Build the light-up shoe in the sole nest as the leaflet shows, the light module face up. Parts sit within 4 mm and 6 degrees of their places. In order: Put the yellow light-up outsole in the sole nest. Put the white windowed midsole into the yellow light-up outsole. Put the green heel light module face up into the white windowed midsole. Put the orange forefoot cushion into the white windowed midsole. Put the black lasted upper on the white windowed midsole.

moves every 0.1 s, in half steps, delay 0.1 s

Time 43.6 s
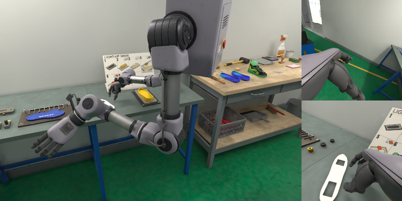C527 R431664572472593477442503582032t515515624i523579626m505544575r489540566l473538559e524603517 L399625403434569529536496593096t515512623i526395624m505394625r484394622l460398603e515611390

R442508474500494500500t501492500i501507500
R462520482t501490500i501510500
R484518490t500490500i501510500
Rt500493500
hold
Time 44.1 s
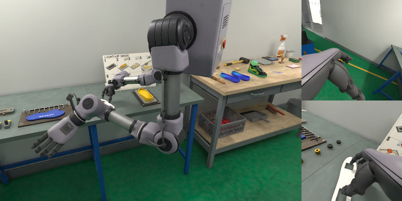C527 R420666567473593476440503580050t515503625i525591626m505544575r489540566l473538559e514598516 L399625403433569529536496593096t515512623i526395624m505394625r484394622l460398603e515611390

hold
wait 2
R500516502500498500500
R498532502
R498538502
R500536500
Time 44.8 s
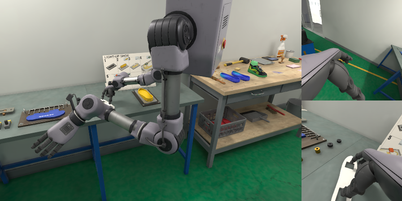C527 R420669567473593476439503579053t515500624i525592626m505544575r489540566l473538559e512597517 L399625403433569529536496593096t515512623i526395624m505394625r484394622l460398603e515611390

R500526500
R500518500
hold
hold
hold
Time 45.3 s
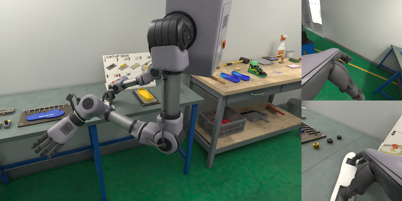C527 R420675567473593476439503579053t515500624i525592626m505544575r489540566l473538559e508593519 L399625403433569529536496593096t515512623i526395624m505394625r484394622l460398603e515611390

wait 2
Rt500503500i500497500
Rt500507500i499493500
Rt500509500i499490500
Rt500510500i499490500
Rt500502500i500498500m500500499
Rt501505500i500496500m500500497r500500498l500500498
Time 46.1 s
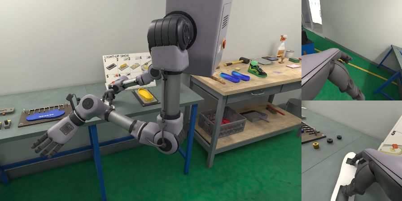C527 R420675567473593476439503579044t515506624i524586626m505544574r489540566l473538559e508594519 L399625403433569529536496593096t515512623i526395624m505394625r484394622l460398603e515611390

R500494500r500500497
R502484500t500506500i499494500m500500497r500500497l500500497
R510468504m500500497r500500497
R528454512500502500500
R554450524500506500500t501506500m500500497r500501498l500501498
R580458535500510498500
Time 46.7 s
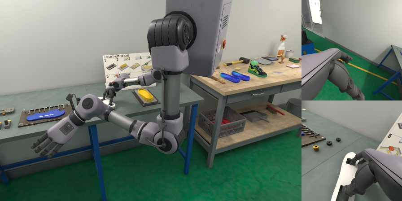C527 R423669568473593476439503579043t514506624i524585626m505544569r489540561l473538556e515598517 L399625403434569529536496593096t515512623i526395624m505394625r484394622l460398603e515611390

R598470543500514498500
R608478547500516500500m500500499r500501499l500500499
R612484547500520500500
R612484549500520500500
R606484547500520500500
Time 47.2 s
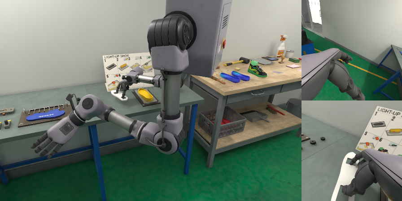C527 R447661579471594480450503587043t515506624i524585626m505544567r488542560l473539554e539608518 L399625403434569529536496593096t515512623i526395624m505394625r484394622l460398603e515611390

R608484549500520500500
R608484547498520500500
R610484549498518500500
R604494547500514500500
R598510543500512500500
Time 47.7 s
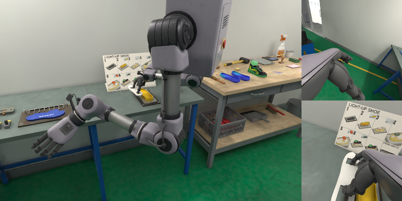C527 R475656591467593485466503594043t515506624i524585626m505544567r488542559l473539553e566607527 L399625403434569529536496593096t515512623i526395624m505394625r484394622l460398603e515611390

R576524534500510500500
R546538520
R516536508
hold
R500504500
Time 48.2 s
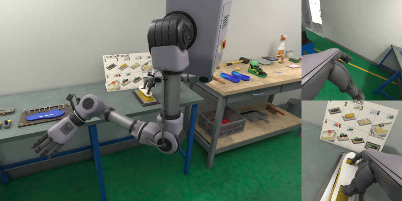C527 R492663598466593487473503596043t515506624i524585626m505544567r488542559l473539553e579603531 L399625403434569529536496593096t515512623i526395624m505394625r484394622l460398603e515611390

hold
hold
hold
R498510500
R498520500500502502500
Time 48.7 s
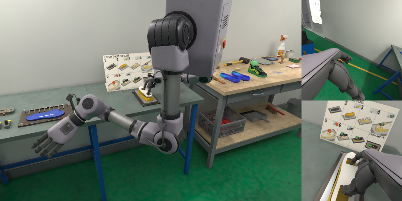C527 R492663598467593487473503596043t515506624i524585626m505544567r488542559l473539553e579603531 L399625403433569529536496593096t515512623i526395624m505394625r484394622l460398603e515611390

R498526498
R500526498
R500520500
R502516502
hold
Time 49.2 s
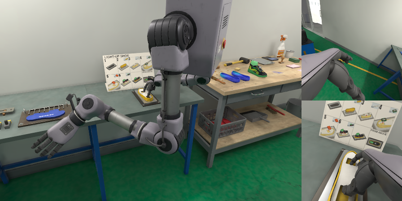C527 R491669598466593488473503596043t515506624i524585626m505544567r488542559l473539553e576604529 L399625403433569529536496593096t515512623i526395624m505394625r484394622l460398603e515611390

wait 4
Rt501503500i500497500
Rt500499500i500499500
Ri500501500
Rt500499500
Rt500499500i500501500
Rt500498500i500501500
Rt500495500i500504500
R500496500
R502480500
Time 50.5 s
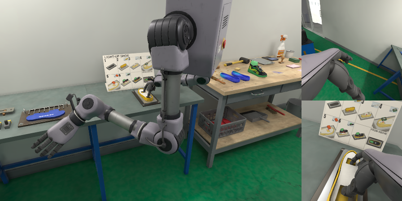C527 R491670598466593488473503596050t515502624i524590626m505544567r488542559l473539553e576605529 L399625403433569529536496593096t515512623i526395624m505394625r484394622l460398603e515611390

R508464500500502500500t500499500i500501500m500500503r500499502l500499502
R532454502500512498500t500501500i500501500m500500505r500499504l500499504
R558454502500526494500t500501500m500500505r500499505l500499504
R578466502500538492500m500500504r500499504l500500503
R586480501500548494500l500500502
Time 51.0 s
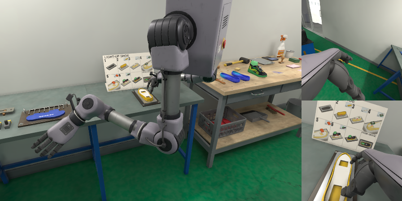C527 R500660598467594492486503599051t515501624i525591626m505543572r489540564l473538557e584601531 L399625403434569529536496593096t515512623i526395624m505394625r484394622l460398603e515611390

R582494501500552494500
R576500500502552496500m500500501r500500501l500500501
R572502502502552496500
R574502502500552496500
R578502504498554498500
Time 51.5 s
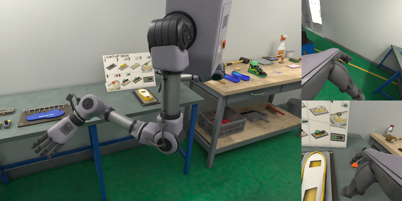C527 R520659599470595507531503595051t515501624i525591626m505543574r489540566l473538559e595597529 L399625403434569529536496593096t515512623i526395624m505394625r484394622l460398603e515611390

R582504501498554498500
R584514501500548500500
R578524502500540500500
R558532502500526500500
R530534502500512500500
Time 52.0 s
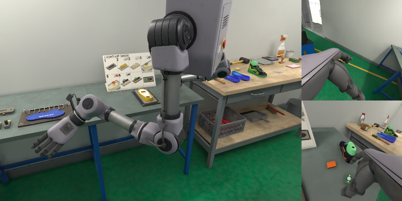C527 R541662600475595518566503575051t515501624i525591626m505543574r489540566l473538559e602593529 L399625403434569529536496593096t515512623i526395624m505394625r484394622l460398603e515611390

R508524500
hold
hold
hold
hold
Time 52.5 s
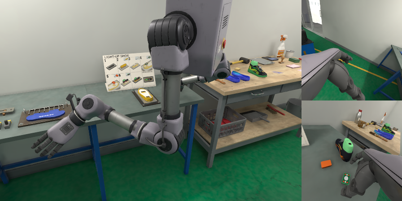C527 R543666600476595519568503573051t515501624i525591626m505543574r489540566l473538559e602594528 L399625403433569529536496593096t515512623i526395624m505394625r484394622l460398603e515611390

R500508500t500502500i500499500
R500518500t500506500i500495500
R500526500t500509500i499492500
R500526498t500510500i499490500
R500524500t500510500i499490500
R502522500500502500500t500503500i500497500r500500499
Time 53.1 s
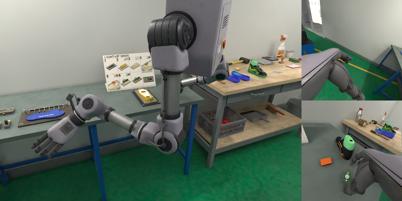C527 R543670600476595519568503573039t515510624i524583626m505543574r489540566l473538559e599596526 L399625403433569529536496593096t515512623i526395624m505394625r484394622l460398603e515611390

R500516500t500505500i500496500m500500497r500500497l500500498
R500512500t500499500m500501500r500500501l500500501
R500510500t500502500m500500501r500500501l500500501
R500508500t500502500i500496500m500500501l500500501
Rt500506499i499494499m500500497r500500497l500500498
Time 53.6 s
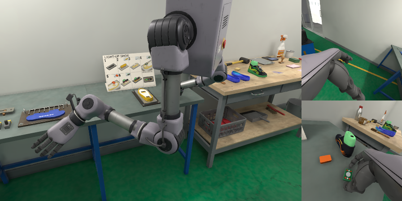C527 R543674600476595519569503572030t515515624i523576626m505544574r489540566l473538560e597598524 L399625403433569529536496593096t515512623i526395624m505394625r484394622l460398603e515611390

Rt499500500i500500499m500500501r500500501l500500499
Ri500503500m500500501r500500501l500500501
Rl500500501
Rt500499500
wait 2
Rt501504500i500497500
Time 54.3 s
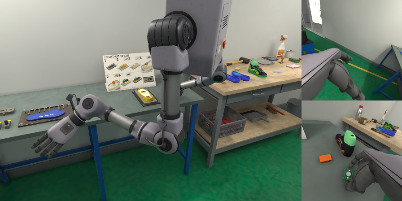C527 R543675600476595519569503572028t515516624i523576626m505544574r489540566l473538559e597599524 L399625403433569529536496593096t515512623i526395624m505394625r484394622l460398603e515611390

Rt500505500i499495500
Rt500505500
Rt500504500i500495500
Rt500504500i500495500
Rt500504500i500495500
Rt500502499i500498499r500500499
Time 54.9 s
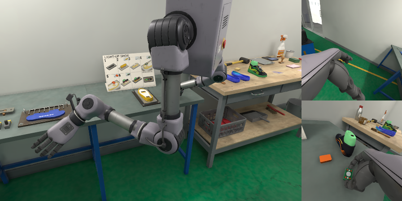C527 R543675600476595519569503572020t515522625i522569626m505544574r489540566l473538559e597599524 L399625403433569529536496593096t515512623i526395624m505394625r484394622l460398603e515611390

Rm500500498r500500498l500500499
R500496500l500500498
R500484500m500500498r500501498
R490470498500496500500
R476460492500490498500
R454458486500476496500
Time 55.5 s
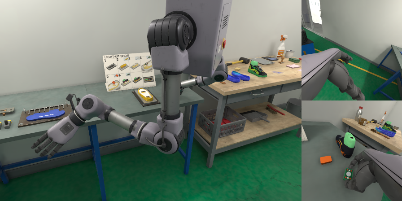C527 R542672600475595519568503573020t515522624i522569625m505544572r489541563l473538558e598597525 L399625403434569529536496593096t515512623i526395624m505394625r484394622l460398603e515611390

R434464480500462496500
R422472478498452496500
R422480478500448498500
R424486478500446500500
R430490480500446500500
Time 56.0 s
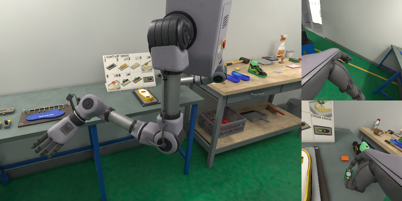C527 R526663595474596510540502592020t515522624i522569625m505544572r489541563l473538558e596599523 L399625403433569529536496593096t515512623i526395624m505394625r484394622l460398603e515611390

R426490480498444502500
R424490478496444504500
R420496477496448504500
R418506477498454504500
R430520480500468504500
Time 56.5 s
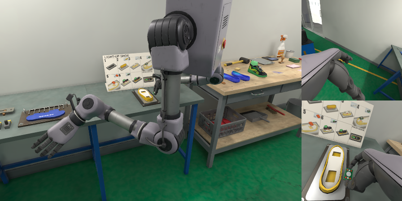C527 R506661589472596495493503600020t515522624i522569625m505544572r489541563l473538558e591602523 L399625404433569529536496593096t515512623i526395624m505394625r484394622l460398603e515611390

R458532488500482504500
R484530494
R498516498
R500504500
hold
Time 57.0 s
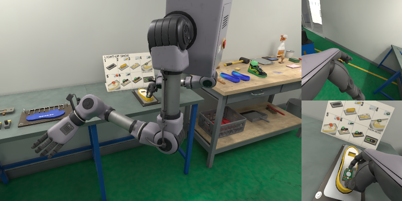C527 R496667586471595490478503597020t515522624i522569625m505544572r489541563l473538558e582606520 L399625403433569529536496593096t515512623i526395624m505394625r484394622l460398603e515611390

hold
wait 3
R500500500500502500500
hold
R500502500
hold
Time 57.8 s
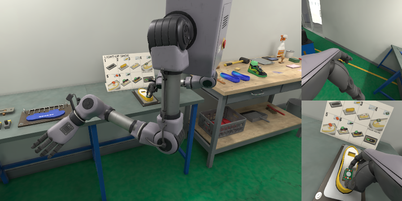C527 R496667586471595491479503598020t515522624i522569625m505544572r489541563l473538558e582606520 L399625403433569529536496593096t515512623i526395624m505394625r484394622l460398603e515611390

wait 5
Rt501501500i500499500
Rt501500500i500499500
Rt500499500i500501500
hold
Rt499499500i500502500
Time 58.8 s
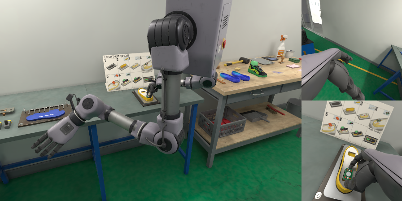C527 R496667586471595491479503598021t515521624i523570625m505544572r489541563l473538558e582606520 L399625403433569529536496593096t515512623i526395624m505394625r484394622l460398603e515611390

Rt500498500i500502500
Ri500503500m500500501r500500501l500500501
Rm500500502r500499502
R502490500r500499502l500500502
R504470502l500500501
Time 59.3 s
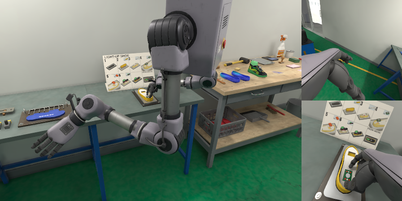C527 R496667586471595491479503598025t515519624i523573625m505544573r489540565l473538558e582606520 L399625403433569529536496593096t515512623i526395624m505394625r484394622l460398603e515611390

R512456514500512498500m500500501r500500501
R526456530500534494500
R534470536504550494500
R536482534508556496500
R534494532512558500500
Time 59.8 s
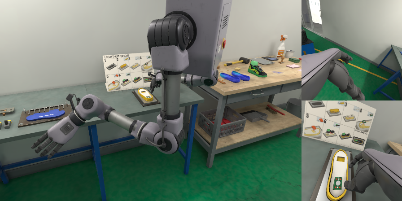C527 R502658592472596499503502600025t515519624i523574625m505544574r489540566l473538559e584604523 L399625404433569529536496593096t515512623i526395624m505394625r484394622l460398603e515611390

R530498530510560500500
R526502528508558500500
R524502528506558500500
R524504526504558502500
R524504526504558502500
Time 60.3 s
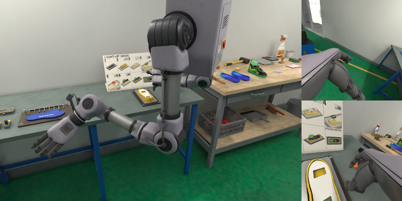C527 R510657600476595519552496585025t515519624i523574625m505544574r489540566l473538559e576607522 L399625403433569529536496593096t515512623i526395624m505394625r484394622l460398603e515611390

R524504526502558502500
R524504526500558504500
R524504528500556504500
R526502530500558504500
R526504530498558504500
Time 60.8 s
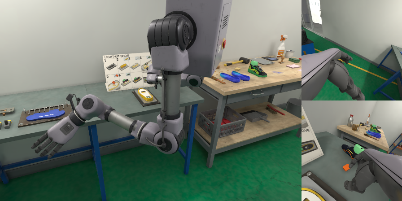C527 R517658607486594530587497549025t515519624i523574625m505544574r489540566l473538559e565607527 L399625403433569529536496593096t515512623i526395624m505394625r484394622l460398603e515611390

R526506532496556504500
R530510536496556504500
R534514540500556504500
R530524536502546504500
R522534524502530504500
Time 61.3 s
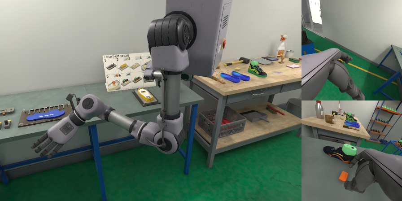C527 R525661616498594534600502501025t515519624i523574625m505544574r489540566l473538559e554602539 L399625404433569529536496593096t515512623i526395624m505394625r484394622l460398603e515611390

R514530512502516502500
R506516504
hold
hold
hold
hold
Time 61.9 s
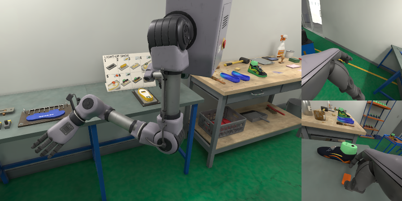C527 R528666619500594535599503491025t515519624i523574625m505544574r489540566l473538559e550600542 L399625403433569529536496593096t515512623i526395624m505394625r484394622l460398603e515611390

R498516500t500498500i500502500
R496532500500498502500
R496538498
R500536498
R500526500
R500516500
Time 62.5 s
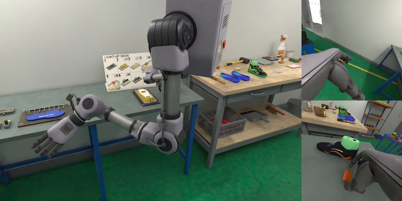C527 R527673619499594535600504491028t515517624i523576625m505544574r489540566l473538559e546600541 L399625403433569529536496593096t515512623i526395624m505394625r484394622l460398603e515611390

R500508500
hold
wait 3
Rt500504500i500497500
Rt500505500i500496500
Ri500496500
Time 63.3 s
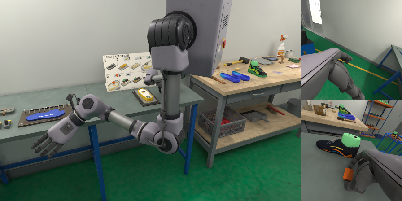C527 R527675619499594535600504491027t515518624i523575625m505544574r489540566l473538559e544600541 L399625403433569529536496593096t515512623i526395624m505394625r484394622l460398603e515611390

Rt500504500i500496500
Ri500496500
Rt500503500i500496500
Rt500501500i500499500
Rm500500498r500500499l500500499
R500494500t500503500i500498500r500500498l500500498
R498484500m500500497
